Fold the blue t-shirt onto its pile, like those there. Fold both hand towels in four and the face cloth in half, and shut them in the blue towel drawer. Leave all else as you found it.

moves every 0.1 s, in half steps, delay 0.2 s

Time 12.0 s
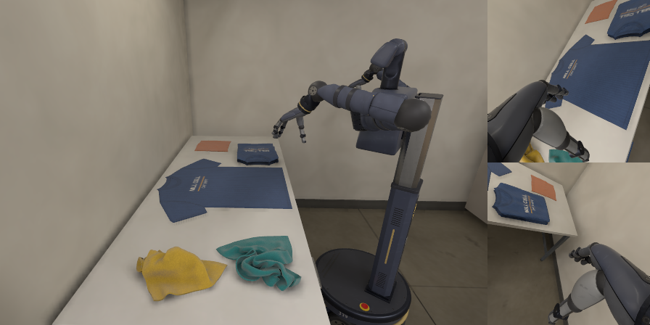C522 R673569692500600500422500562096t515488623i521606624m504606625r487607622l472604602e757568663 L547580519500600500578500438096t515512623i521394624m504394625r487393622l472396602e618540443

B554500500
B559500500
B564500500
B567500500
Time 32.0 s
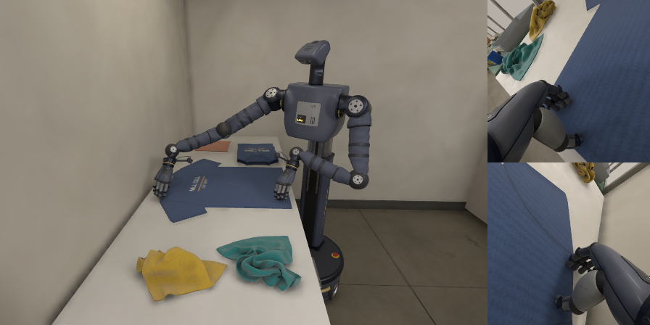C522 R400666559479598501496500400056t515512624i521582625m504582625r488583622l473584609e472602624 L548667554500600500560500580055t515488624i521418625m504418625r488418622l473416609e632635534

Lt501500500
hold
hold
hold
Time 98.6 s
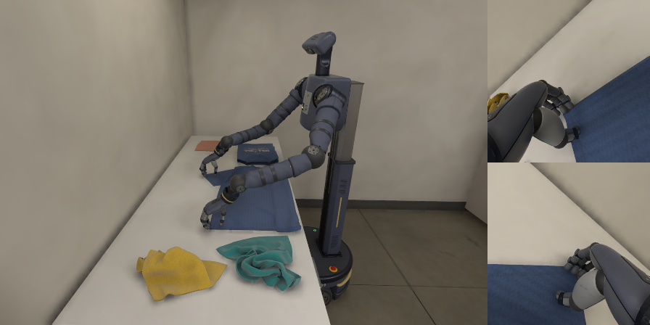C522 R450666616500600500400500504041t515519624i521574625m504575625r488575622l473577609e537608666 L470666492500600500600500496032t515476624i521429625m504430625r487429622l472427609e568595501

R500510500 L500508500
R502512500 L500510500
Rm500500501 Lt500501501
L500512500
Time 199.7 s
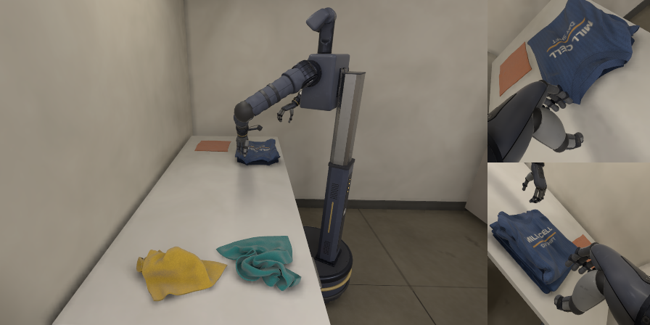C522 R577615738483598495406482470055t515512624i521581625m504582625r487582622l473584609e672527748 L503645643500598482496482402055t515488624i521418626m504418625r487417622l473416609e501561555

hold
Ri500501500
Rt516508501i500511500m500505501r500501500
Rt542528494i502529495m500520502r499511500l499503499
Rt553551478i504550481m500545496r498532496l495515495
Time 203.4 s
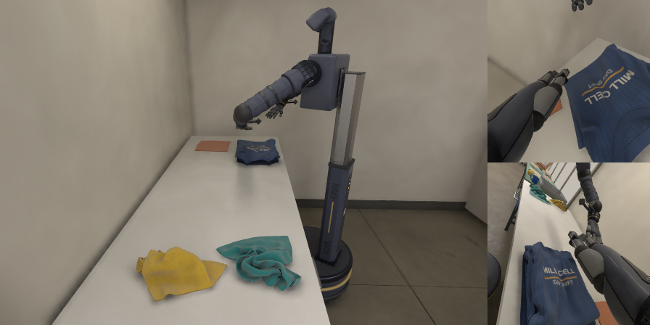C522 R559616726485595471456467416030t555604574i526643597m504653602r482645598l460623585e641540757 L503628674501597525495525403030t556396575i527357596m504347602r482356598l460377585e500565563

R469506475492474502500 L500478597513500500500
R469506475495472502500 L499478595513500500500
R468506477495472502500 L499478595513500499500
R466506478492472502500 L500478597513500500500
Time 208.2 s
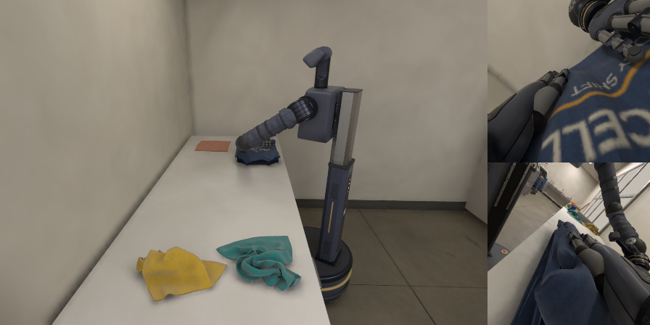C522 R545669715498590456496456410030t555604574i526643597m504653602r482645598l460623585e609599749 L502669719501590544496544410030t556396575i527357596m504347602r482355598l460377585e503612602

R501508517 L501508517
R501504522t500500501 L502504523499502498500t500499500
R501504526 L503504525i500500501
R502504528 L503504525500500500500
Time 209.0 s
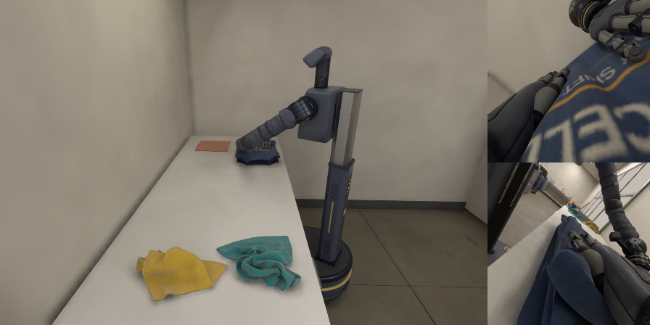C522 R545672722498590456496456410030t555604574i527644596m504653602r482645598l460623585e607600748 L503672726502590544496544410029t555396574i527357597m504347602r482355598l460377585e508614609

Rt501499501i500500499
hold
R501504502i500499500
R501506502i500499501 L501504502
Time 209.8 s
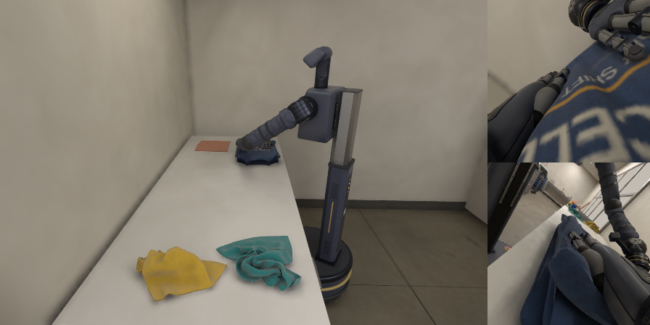C522 R545672722498590457496456410030t555604575i527644596m504654602r482645598l460623585e607601748 L503672727502590544496544410030t556396574i527357597m504347602r482355598l460377585e509615610

R502512504 L500516500t499500500
Rt502499500
L500516500t498499501
R499512503t502499501 L498516501i499501500
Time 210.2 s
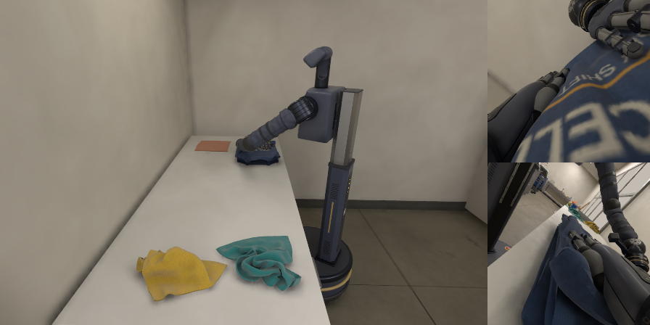C522 R545672722498590456496456410030t555604574i527644596m504654601r482645597l460623585e607601748 L503673727502590544496544410030t558397574i527356596m504347602r482355598l460377585e510616610

Rm501499501 Lt497499501
L500518500t499500501i499501501
Rt502498502 Lr501500500
Rt501499502r501500500 Lt500501501
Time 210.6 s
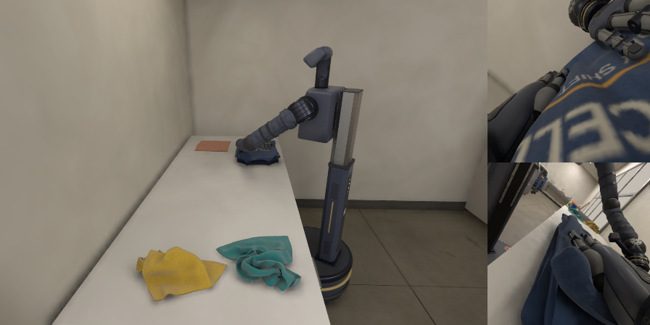C522 R545672722498590456496456410030t556604573i527644596m504654601r482645597l460623585e606601747 L503673727502590544496544410029t556396574i526357596m504347602r482355598l460377585e510616610

hold
Rt500499502 Lt499501501i500501501
hold
hold
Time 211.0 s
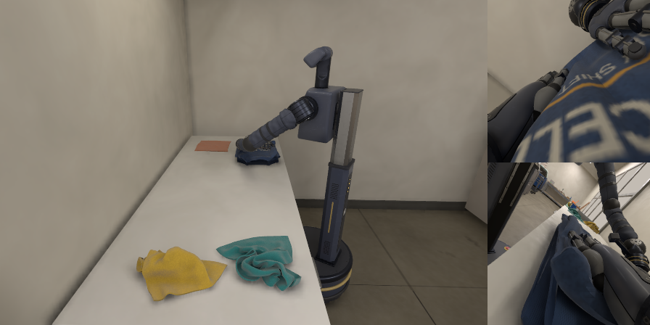C522 R545672722498590456496456410030t556604574i527644596m505653602r483645597l460623585e606601747 L502673727502590544496544410029t554396574i526357596m504347602r483355597l460377585e510616610

Rt500499501m500499501r500499501 Lr499500500
Rt501499501i500498503 Lt502501501
Rt500499501
R502510504r499500500 Lt502501501i500500501
Lt502501501
Ri500499501m500500501 Li500501502
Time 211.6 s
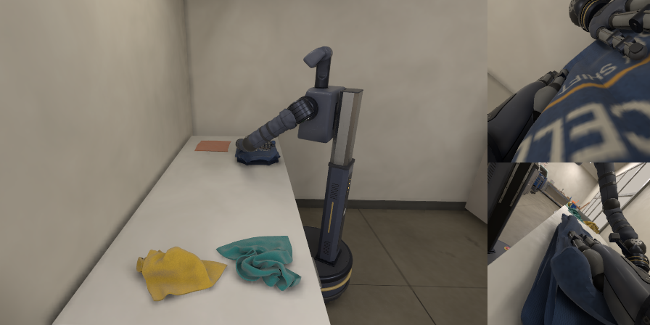C522 R545672722498590456496456410030t556604574i527644597m505653602r483645598l460623585e606601748 L502673727503590544496544410029t554396574i527357596m504347602r482355597l460377585e510616610

Ri500499500 Lt502501501
Li500501501
Ri500498501 L499516498i499500500
Rm499499501 Li499500500r500501501
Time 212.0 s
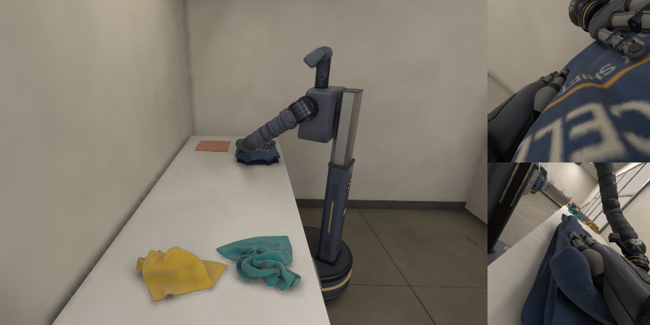C522 R545672722498590456496456410030t555604574i527644597m505654602r482645597l460623585e606601747 L503673727503590544496544410030t556396574i527356596m504347602r482355597l460377585e510616610

Ri500498502 Li500502502
hold
Ri500498503 Lt500500501
Rm500499501
Lt501501501i500502501
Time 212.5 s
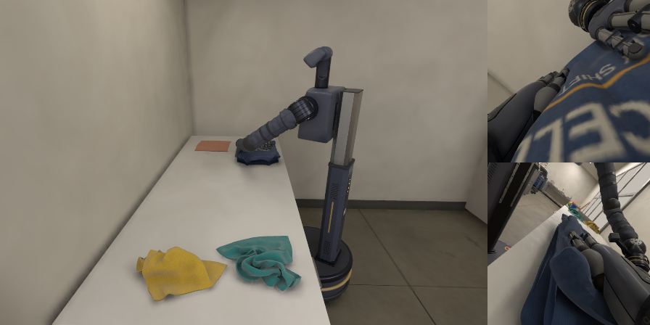C522 R545672722498590456496456410030t555604574i526643596m504654602r482645597l460623585e606601747 L503673727502590544496544410030t557396574i527357597m504347602r482355598l460377585e510616610

hold
R502506504r500500501 L499512498t500501501i500501501
R502490504t500499501 L500494500t499500501
R502472504 L500474500
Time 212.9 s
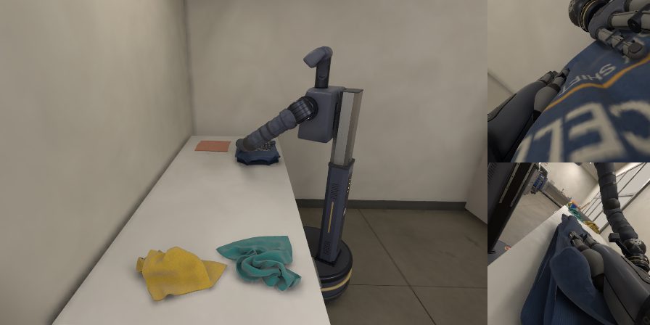C522 R545672722499590456496456410030t555604575i526643597m504653602r482645597l460623585e607601748 L502673727502590544496544410029t556396575i527357597m504347602r482355598l460377585e510616610

R500458504t499500500i501499501r500501499 L502458499t499500500
R502452504t498501500i500501499m500501499r500502498 L502448499i500499499
R501450502t500501499i500502498 L501448497r500499499
R500456496e510476513 L501452493
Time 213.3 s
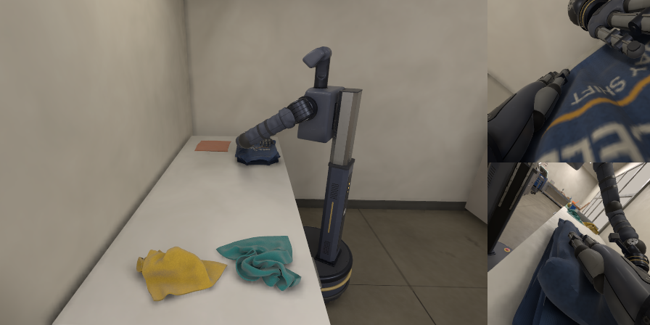C522 R545666723498590456496456410029t554603575i527641599m504653603r482645597l460623585e609598750 L502667727502590544496544410029t555396575i527358598m504347602r482356598l460377585e505611609

R499472474t502500499e509484509 L499470474501498502500
R498486452t501500500e507492506 L499484454
R498492444 L498492442500500500500
R498490444 L498492442
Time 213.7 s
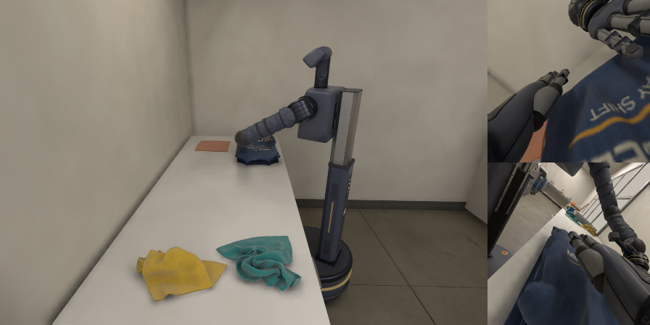C522 R545658720498590456496456410030t555604574i527643597m504654602r482646597l460623585e612594752 L502659723501590544496544410030t555396575i527357597m504347602r482355597l460377585e501607605

R498492444 L498494444
R498494444 L501494445
R498494444 L499494445
R498492444 L498494444
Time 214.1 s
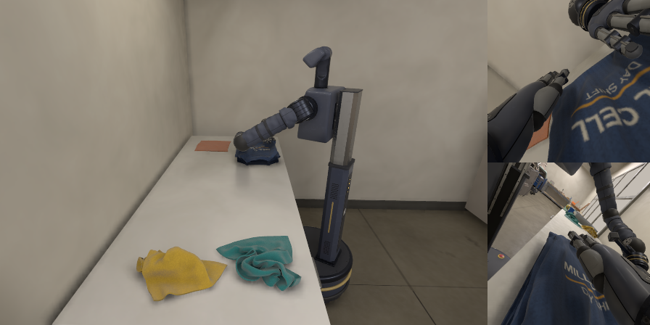C522 R544656706498590457496457410030t556604574i527643597m504654602r482646597l460623585e614594753 L502657709501590544496544410030t555396575i527357597m504347602r482355597l460377585e499609588

R497492444e493498499 L498492444
R497492444e488498499 L498492444
R497492444e490500498 L497492444
R499492450 L499494450
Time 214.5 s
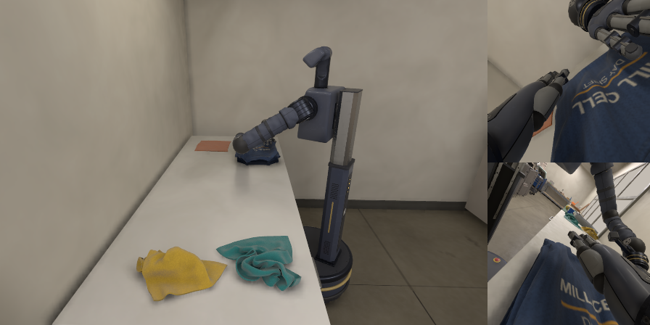C522 R544654694498590457496457410030t556604574i527643597m504654602r482646597l460623585e613594752 L501655697501590544496544410030t555396575i527357597m504347602r482355597l460377585e498607576

R499494470 L500498471
L500500491
hold
hold
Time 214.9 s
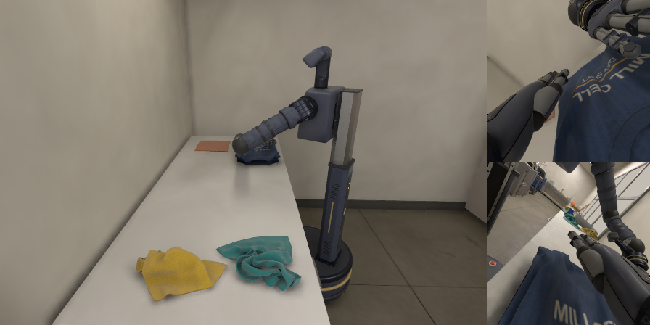C522 R543653687498590457496457410030t556604574i527643597m504654602r482646597l460623585e612594752 L501654690501590544496544410030t555397575i527357597m504347602r482355597l460377585e498605570

hold
R502502499 L501502497
R500512496 L500512496
R499524494 L499522494
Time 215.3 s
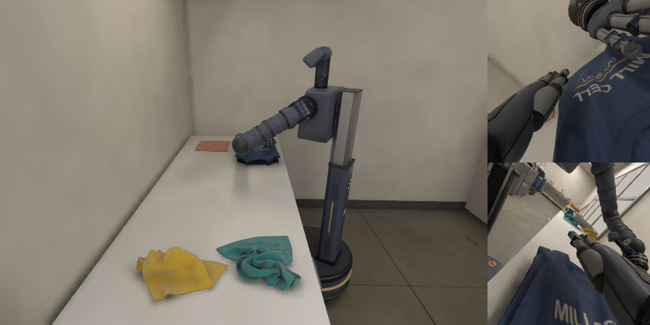C522 R544653687498590456496456410030t556604574i527643597m504654602r482646597l460623585e612594752 L501654690501590544496544410030t555397575i527357597m504347602r482355597l460377585e498605570

R498530492 L499528494
R499530494 L499530494
R500528491 L499528494
R500528491 L499526494499500498500
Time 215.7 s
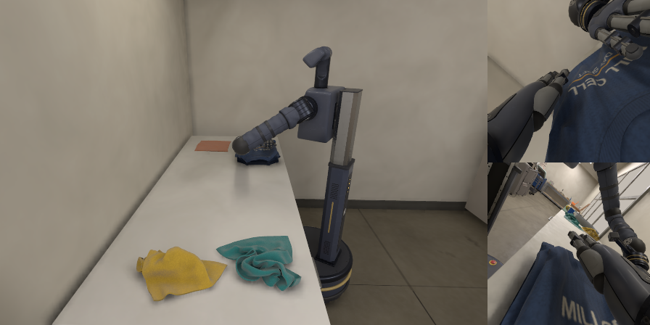C522 R543659686498590456496456410030t556604574i527643597m504654602r482646597l460623585e611598750 L501660689501590544496544410030t555397575i527357597m504347602r482355597l460377585e498606570

R498530492 L501526493
R498530492e490512492 L499528494
R499528494e490510493 L501528493
R499526494e492512493 L500526496
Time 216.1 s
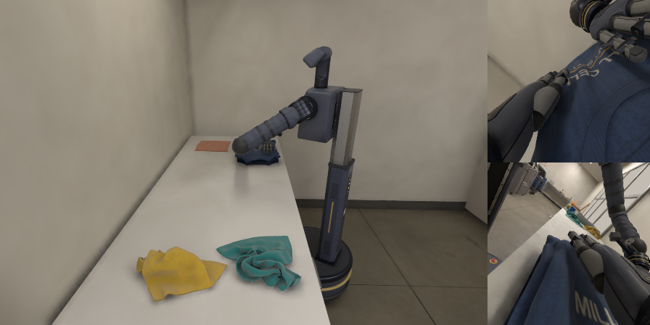C522 R543665684498590456496456410030t556604574i527643597m504654602r482646597l460623585e610601749 L501665688502590544496544410030t555397575i527357597m504347602r482355597l460377585e498606570

R501522502e497510493 L499522503
R501516513 L501514513
R501512517 L501512517
R501510517 L501512517
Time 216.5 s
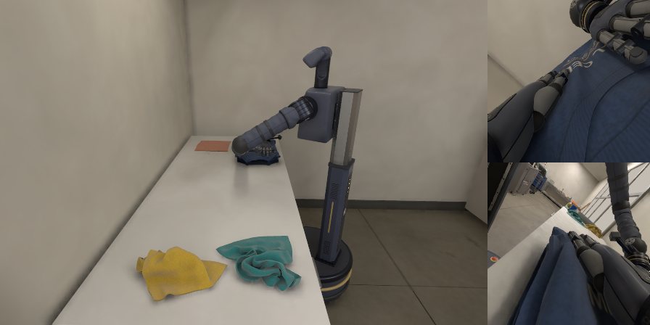C522 R543670684498590456496456410030t555604574i527643597m504654602r482646597l460623585e608603747 L501670688502590544496544410030t555396575i527356597m504347602r482355597l460377585e498606572

R501506511
L499504503t501499499
Li500501501
hold
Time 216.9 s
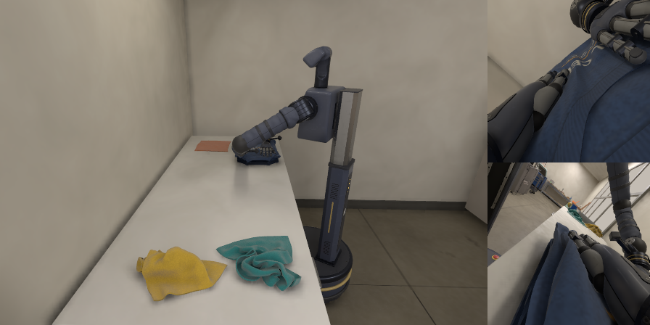C522 R543672687498590456496456410030t555604574i527643597m504654602r482646597l460623585e609603747 L501671690502590544496544410030t556396575i527356596m504346601r482355597l460377585e497606575

Li500501502
L501504502
R500504500 L500506500t499500501m501501501
R500508500 L500510500
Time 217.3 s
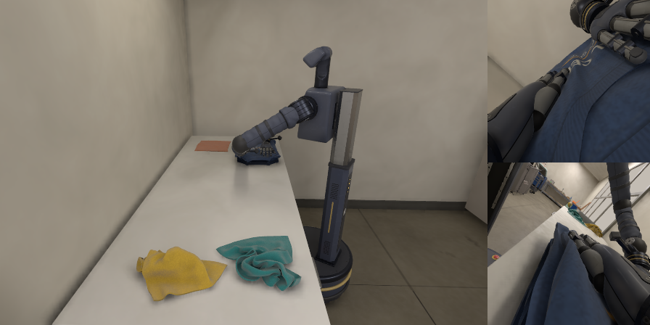C522 R543672687498590456496456410030t555604574i527643597m504654602r482646597l460623585e609603747 L501671690502590544496544410030t556396574i527356596m504346601r482355597l460377585e498606575

R500508500 L498512501i500502502r500501501
R501508502t501499500 L498512501m500501502
R499508503 L500512500t501501501
R498508501 L500512500
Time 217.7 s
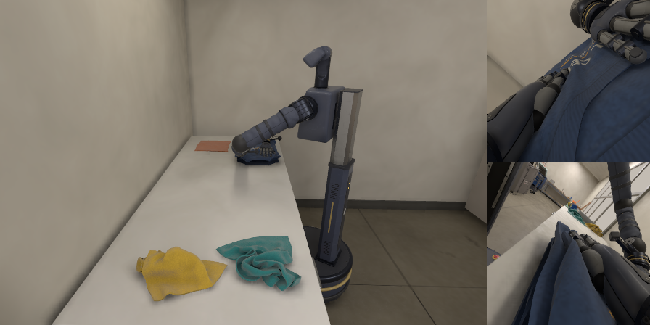C522 R543673687498590456496456410030t555604574i527644597m504654602r482646597l460623585e608604747 L501672690502589545496545411030t556396574i527356596m505346601r482355597l460377585e497605576

R501508502 L500514500
R501510502 Li500503503
L500514500m500503503
Rt502499501 Li500504503r501502502
